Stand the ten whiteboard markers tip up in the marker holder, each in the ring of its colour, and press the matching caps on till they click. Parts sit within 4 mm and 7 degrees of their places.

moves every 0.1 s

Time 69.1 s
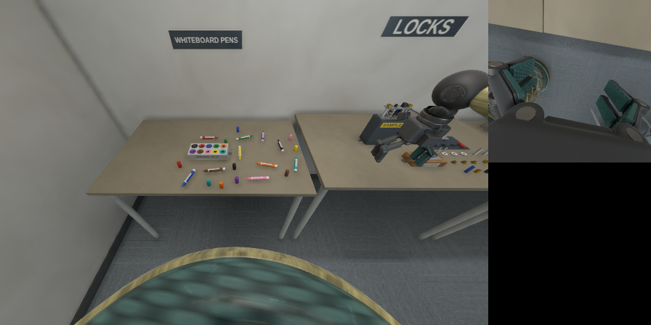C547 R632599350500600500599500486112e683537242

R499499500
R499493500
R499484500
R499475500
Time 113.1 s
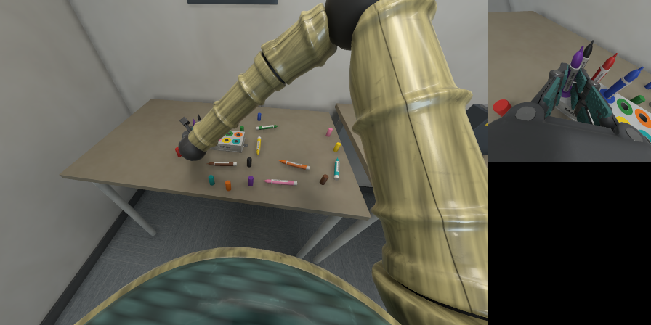C547 R450609401478538590597499524017e550504336

R500506500
hold
hold
R500500500500500500513
hold
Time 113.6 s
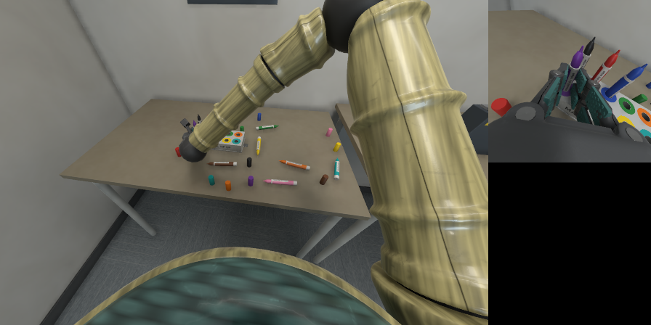C547 R450609401478538590597500524017e549505337

hold
hold
R501499498
R503494492499500499500
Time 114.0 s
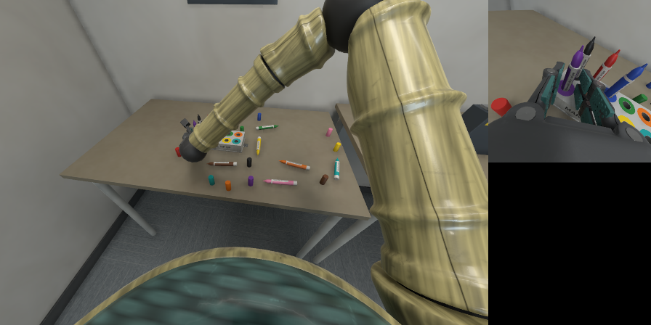C547 R450609401478538590597500524030e549505337

R505488485498500496500
R508486481493497485500
R510489480487495474500
R511492482484494471500
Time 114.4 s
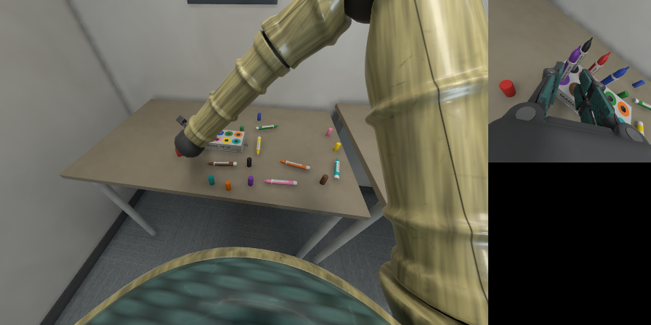C547 R454605394484550585594482529030e547492326

R510496485483493472500
R510498488483492474508
R510498489483491475500e493486483
R510499488483490477500e503497497
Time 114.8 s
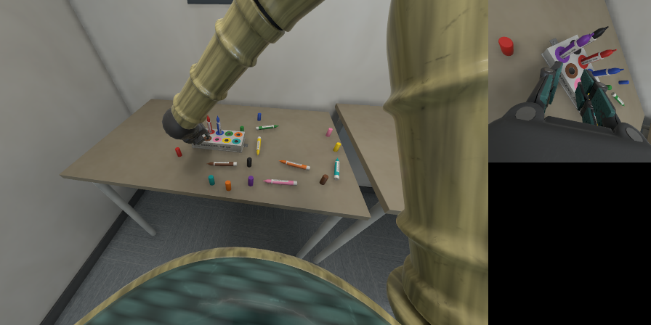C547 R459603388499572569577456546038e540480314

R512501489481489477500e520512518
R513501489479488476500e527523529
R515502489477486476500e520524527
R515503487474484475500e510524524
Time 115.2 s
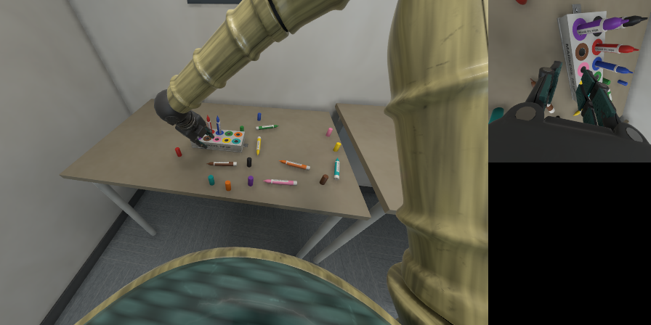C547 R464604383517587547550452572038e548487322

R515502485472483475500e503525523
R516504485470482477500e499528523
R517506486469483479500e495529523
R516508485471485482500e494528521
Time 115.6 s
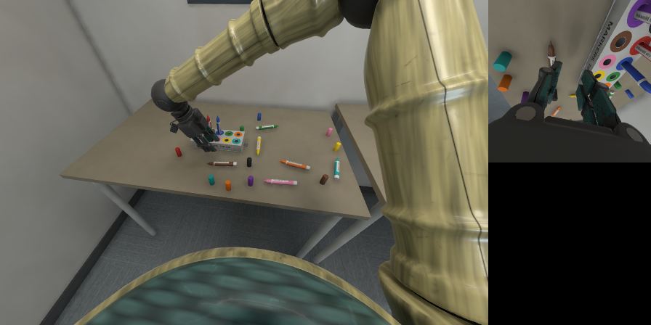C547 R470604378536591520519472594038e549497332

R514510486475487486500
R512512488485493492500
R509512491494497497500
hold
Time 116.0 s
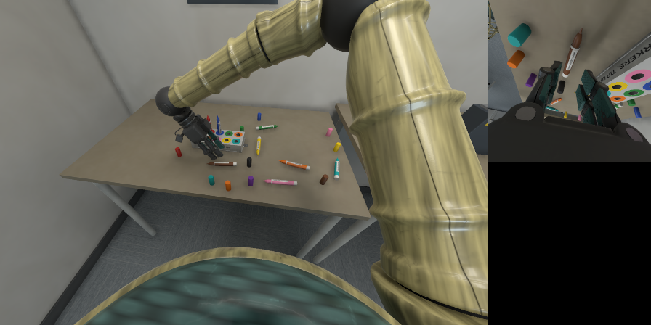C547 R476609372550587500501499600038e548504336

hold
R500500500
hold
hold
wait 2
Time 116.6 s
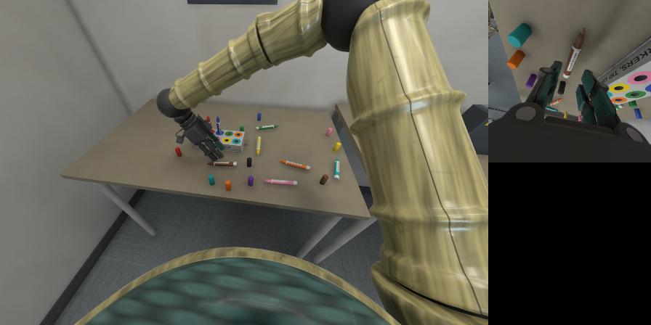C547 R477610371550587500501500600038e548504336

R499510499
R499520499e495512507
R499526499e495515509
R500524500499500500500e495513508
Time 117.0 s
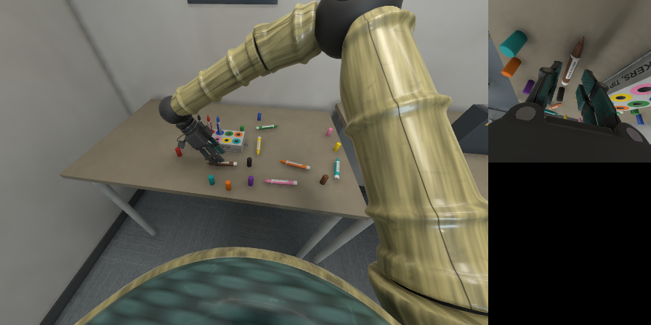C547 R476616371550587500501500600038e547508339

R500518499e496510506
R499511499500500500462e497506503
R500505500
hold
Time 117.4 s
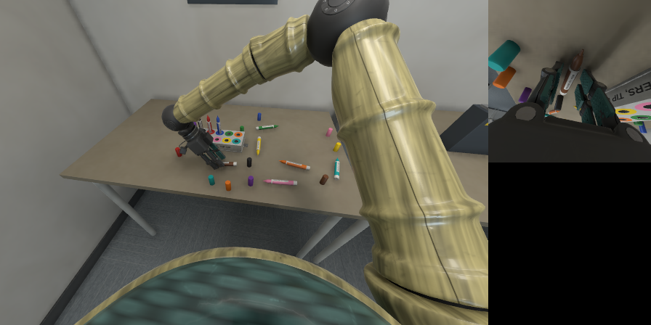C547 R476623371550586499501500600024e545511340

hold
hold
hold
R500498500
R499490502
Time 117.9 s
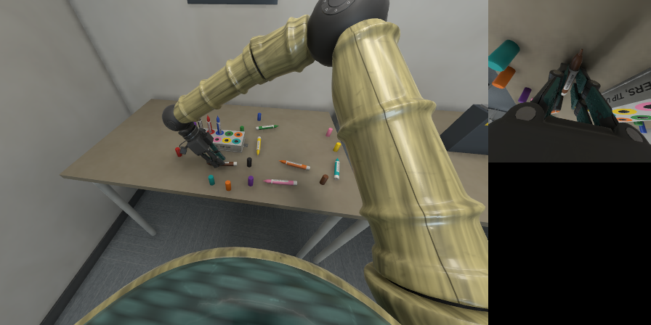C547 R476623371550587499501500600017e546511340

R498481505501500502500
R497472508502501513500e532488496
R496467510503502524500e560490497
R497466513504502533500e578496496
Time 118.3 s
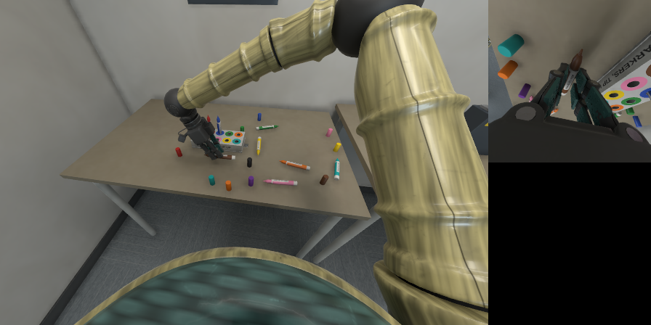C547 R475612374534594501502498600017e559507338

R495469514504502537500e585506496
R493471516504503539500e586518497
R493473519503503539500e582530498
R492477523503503540500e576542500
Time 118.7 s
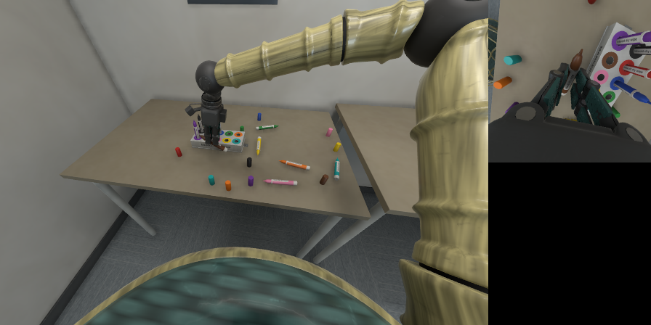C547 R472599381481598507508495600017e592512337

R491481527503502540500e569554502
R490488530503502540500e560567505
R491494532502502540500e547567505
R491501533502502535500
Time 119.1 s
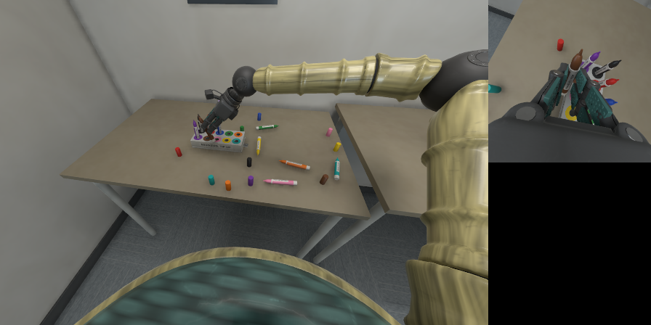C547 R468593393431572510513498599017e617537339

R493506530502502527500e520565508
R494512523501501517500e508542506
R497513515e501522504
R498508506e498510503
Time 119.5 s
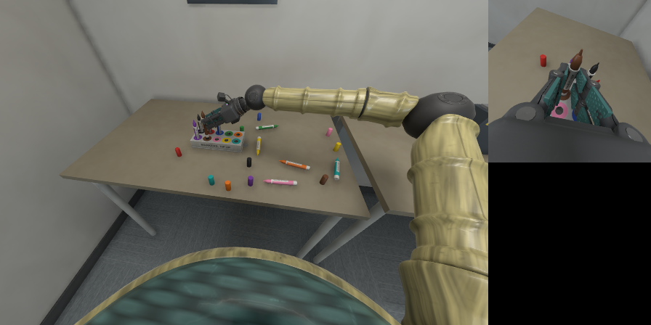C547 R466597404415551512514500599017e621556342

Re499502501
hold
hold
hold
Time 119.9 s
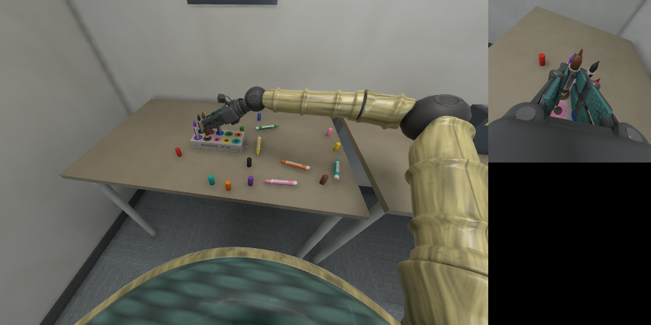C547 R466598404415551512515500599017e621556342

hold
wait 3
R499503500500500501500
R498505499
R499509499500500501500
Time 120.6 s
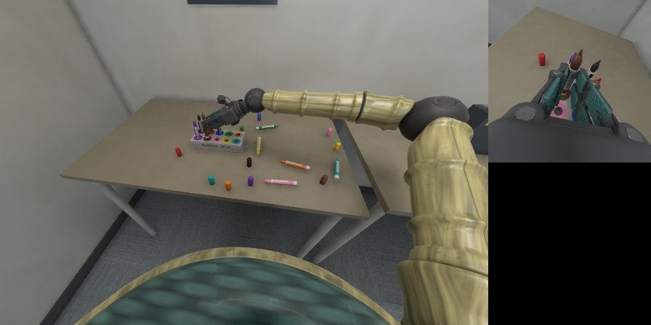C547 R465599404414550512515500599017e621557342

R499512499
R500517500
R500519500
R500516500
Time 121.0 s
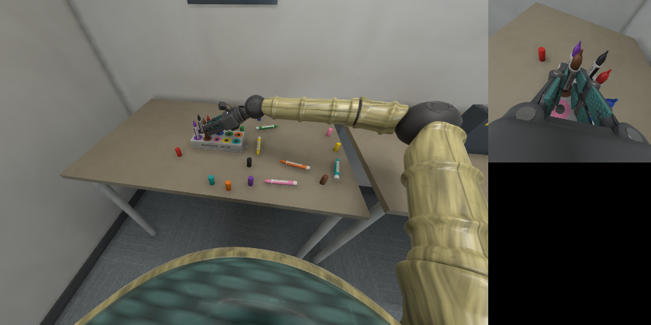C547 R465606404414550512515501599017e621561343

R499511500
R499506500
hold
hold
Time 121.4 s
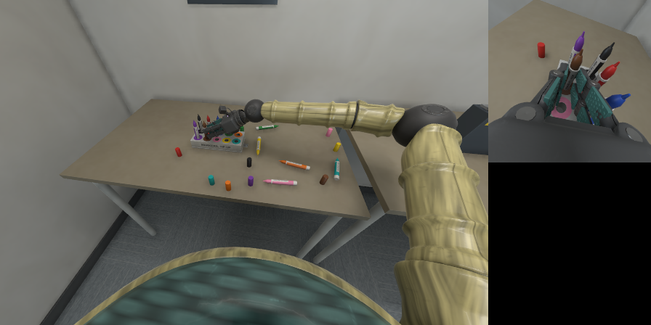C547 R465609404414550512515500599017e621563343

R500500499
hold
hold
R500500500500500500513
hold
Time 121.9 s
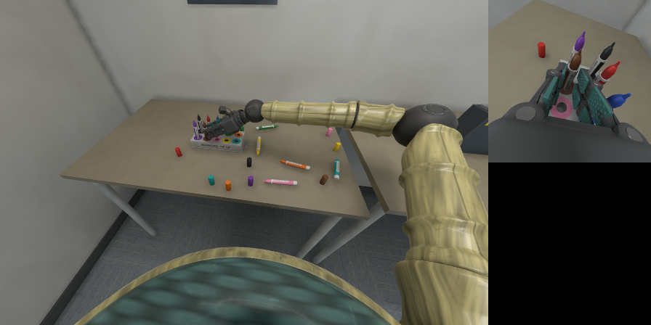C547 R465609404414550512515500599029e621563343

hold
hold
hold
R505496498
